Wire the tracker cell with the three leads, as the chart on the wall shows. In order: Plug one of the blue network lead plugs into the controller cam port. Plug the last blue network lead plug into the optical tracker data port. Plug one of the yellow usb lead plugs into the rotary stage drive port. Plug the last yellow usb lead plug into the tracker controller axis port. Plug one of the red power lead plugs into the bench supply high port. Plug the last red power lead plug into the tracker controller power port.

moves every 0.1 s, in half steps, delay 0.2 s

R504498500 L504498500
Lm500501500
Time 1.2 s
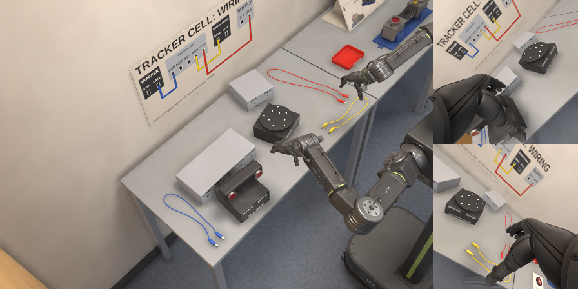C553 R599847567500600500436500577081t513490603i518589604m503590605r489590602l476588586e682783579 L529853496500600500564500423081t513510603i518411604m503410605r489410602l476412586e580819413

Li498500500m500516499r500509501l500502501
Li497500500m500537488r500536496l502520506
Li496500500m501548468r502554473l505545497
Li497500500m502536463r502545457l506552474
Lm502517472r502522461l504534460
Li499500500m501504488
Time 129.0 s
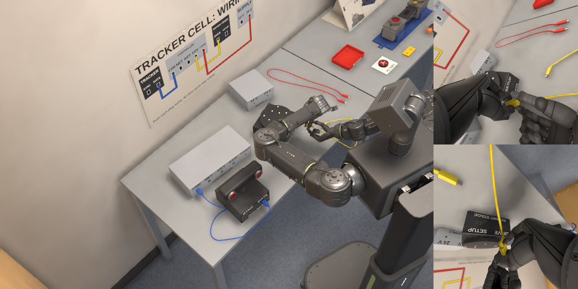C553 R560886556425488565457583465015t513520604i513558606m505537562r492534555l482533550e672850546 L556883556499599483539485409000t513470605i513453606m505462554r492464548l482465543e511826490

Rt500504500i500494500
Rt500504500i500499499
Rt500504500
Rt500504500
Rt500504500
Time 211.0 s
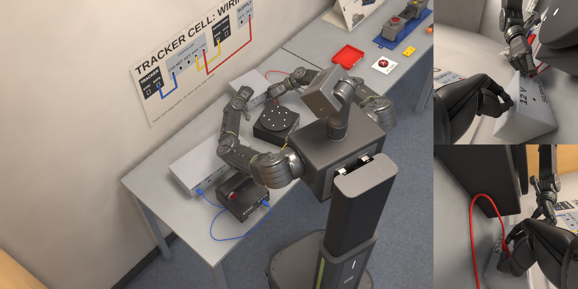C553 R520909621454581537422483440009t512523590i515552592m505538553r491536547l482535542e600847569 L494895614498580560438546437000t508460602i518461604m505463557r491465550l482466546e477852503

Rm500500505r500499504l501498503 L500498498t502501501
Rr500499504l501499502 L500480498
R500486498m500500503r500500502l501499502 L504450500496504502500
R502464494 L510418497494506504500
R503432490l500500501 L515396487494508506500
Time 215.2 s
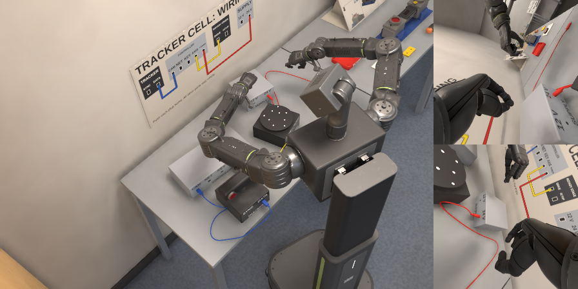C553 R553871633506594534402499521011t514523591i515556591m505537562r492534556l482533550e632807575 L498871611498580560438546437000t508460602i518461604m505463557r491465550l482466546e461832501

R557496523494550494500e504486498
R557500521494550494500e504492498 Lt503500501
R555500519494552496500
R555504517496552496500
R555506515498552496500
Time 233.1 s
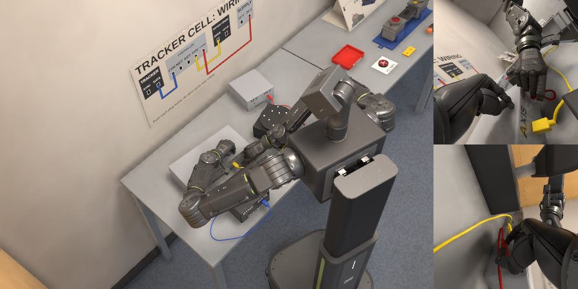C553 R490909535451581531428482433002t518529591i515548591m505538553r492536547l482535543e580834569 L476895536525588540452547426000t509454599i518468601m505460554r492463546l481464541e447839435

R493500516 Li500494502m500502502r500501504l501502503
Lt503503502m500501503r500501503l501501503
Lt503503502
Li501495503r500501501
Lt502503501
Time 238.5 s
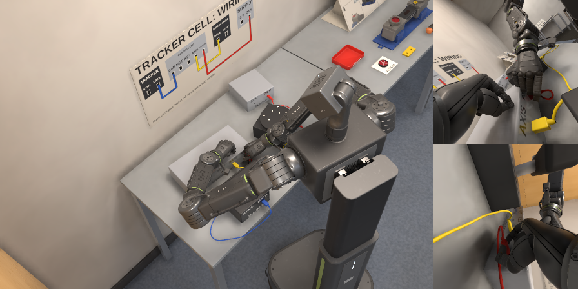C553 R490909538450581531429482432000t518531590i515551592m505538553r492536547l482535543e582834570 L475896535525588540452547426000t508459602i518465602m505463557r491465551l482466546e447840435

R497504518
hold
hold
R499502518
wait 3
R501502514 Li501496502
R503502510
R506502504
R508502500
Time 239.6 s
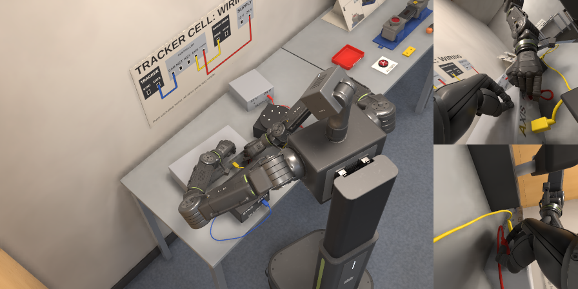C553 R490909538450581531429482432000t518531590i515551592m505538553r492536547l482535543e582834570 L476896535525588540452547426000t508459602i517465602m505463557r491465551l482466546e447840435

hold
hold
hold
hold
R500500502 L502500502500500500500
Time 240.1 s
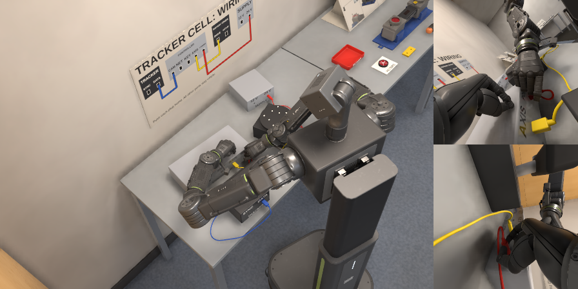C553 R491909537450581531428483432000t517531590i515551593m505538553r492536547l482535543e582835570 L476896536526588540452547426000t508460602i517466602m505463557r491465551l482466546e447839435

hold
hold
hold
hold
hold
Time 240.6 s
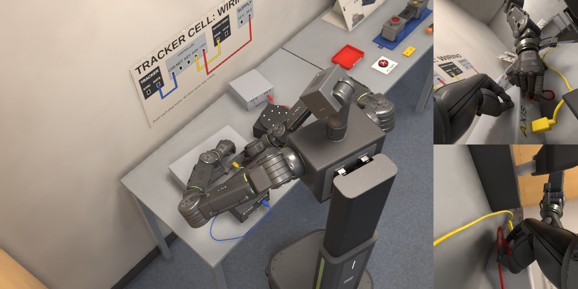C553 R490909537451581531428482432000t517531590i515551593m505538553r492536547l482535543e582834570 L475896536526588539452547426000t508460602i518465602m505463557r491465551l482466546e447839435

R502498500 L502498500
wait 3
Rt501510494i503486492 Lt502502501
Rt500502499i500497499 Lt502508502i500493502m500500502r500500501l500500501
Rt500499500i500501500 Lt501517503i499484503m500500504r500502503l500500502
Rt500499500i500502500 Lt501520502i499480502m500500505r500501503l500500503
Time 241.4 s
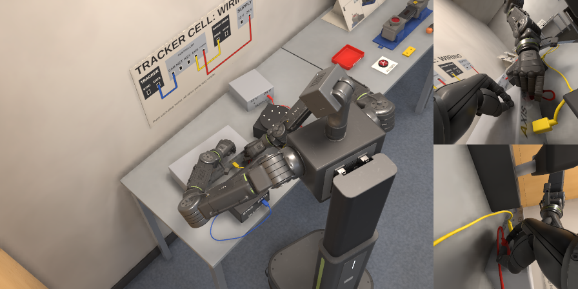C553 R490909537451581531428483433001t517531590i515550593m505538553r492536547l482535543e582834570 L475895536526588540452547426000t508460602i518463603m505463557r491465551l482466546e447839435

Rt500498500i500502500 Lt502520502i499483501r500501503l500500501
Rt500497500i500502500 Lt503519502i499491500l500500501
Rt499492501i499507499m500499503r500500501l500500501 Lt504519503i499497500r500500502l500500501
R502500498t498492502m500500505r500499503l501498503 Lt504520503i498499500
Rt498494501i500504499m500500505r500497504l500498504 Lt504521503i498500500l501500501
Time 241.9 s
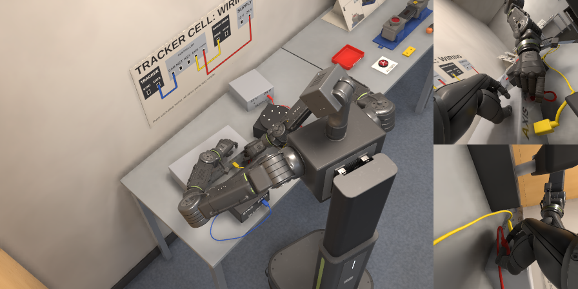C553 R490909538451581531428482433007t517527590i515555593m505538553r492536547l482535543e582834570 L475895536526588540452547426005t511470601i517442606m505463562r491467555l481466549e446839435

Ri500500499m500500505r500499505l500499503 Lt504522503
Rt499499499m500499504 L504502496t505523504i498500500
Rt499500499i500499500m500499504r500500503l500500501 L506492498t504524504l500501501
R506494498r500500502l500500501 L508472498t505524503i498501500
R514484493r500500502 L508438496498500502500t504522502
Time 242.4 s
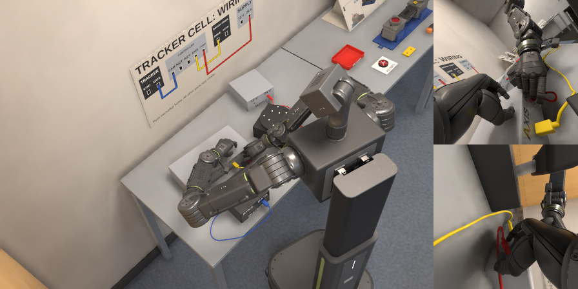C553 R490909537451581531428482433014t515521591i514558591m505537561r492534553l482533547e582834570 L475894536526588540452547426011t514476603i514442606m505463563r491466556l482467550e446838434

R525466489l501500501 L513404489498500504500t502517501
R539444480r500500501l501500501 L523378481t498497500
R555428473l500500501 L533378472t496486500
R571422474500500498500l500500502 L536396468502500498500t496484499
R583428482 L531424472t497489499
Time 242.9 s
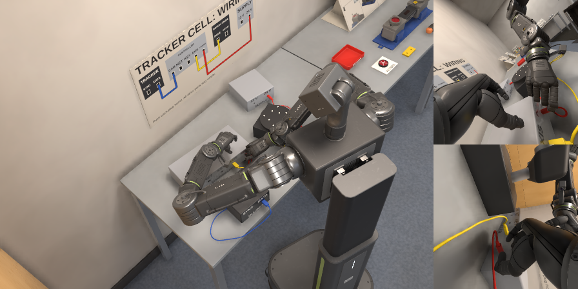C553 R494903535451581531428482433013t514521590i514558592m505536562r492534555l482533548e583831572 L477879534524589539451546425028t516494606i513442606m505463563r492466556l482467550e444830432

R596442493e571446526 L521456483
R598458503500500500500e581460522
R585472510
R565482511 Lt500499500
R538490508
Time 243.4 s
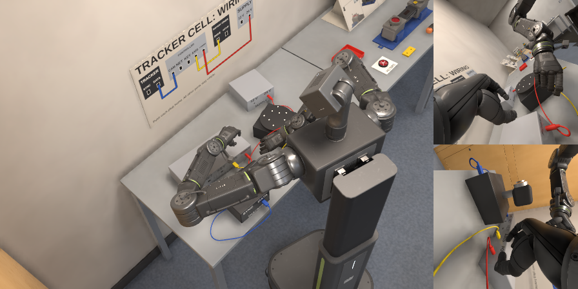C553 R513891533451581532428483433013t514521590i514558592m505536562r492534555l482533550e598818577 L482867530525588540452547426015t513480605i513442606m505463563r492466556l482467550e444821427

hold
hold
hold
hold
hold
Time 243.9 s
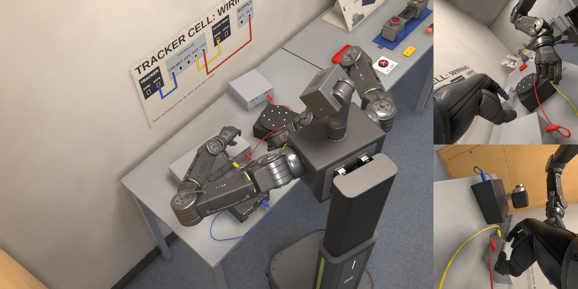C553 R517889534451581531428483433013t514521590i514558592m505536562r492534555l482533550e603817578 L482867530525588540452547426014t513479605i513442606m505463563r491466556l482467550e444821427

hold
hold
hold
hold
hold
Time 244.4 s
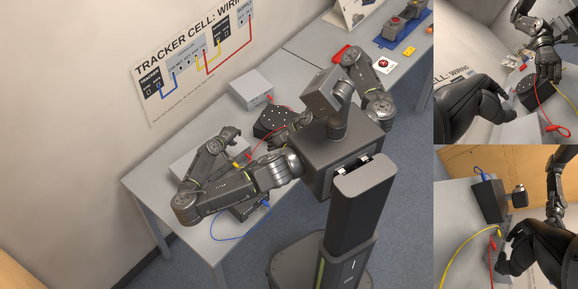C553 R517890534451581531428483433013t514521590i514558592m505536562r492534555l482533550e603817578 L482867530525588540452547426014t513479605i513442606m505463563r492466556l482467550e444821427

hold
hold
hold
hold
hold
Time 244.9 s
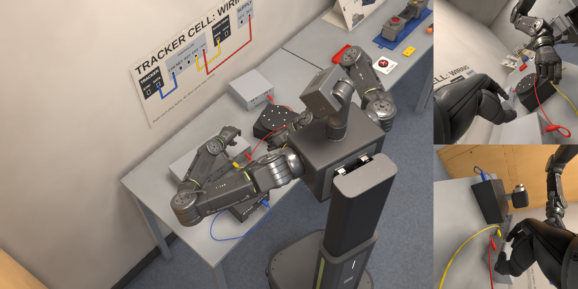C553 R517890534451581531428483433013t514521590i514558592m505536562r492534555l482533550e603817578 L482867530525588540452547426014t513479605i513442606m505463563r492466556l482467550e444821427

done
